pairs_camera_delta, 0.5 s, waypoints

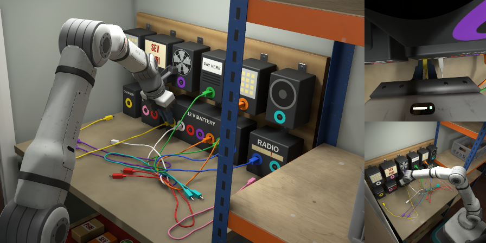R -46 -8 1527, 30 69 66, 71 30 -64, 11. Camera 667, 4 -92 -40

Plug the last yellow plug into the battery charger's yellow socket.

position x=-2 y=-1 z=-2 rotation rx=+1.3 ry=+0.8 rz=-0.7 grip=+14
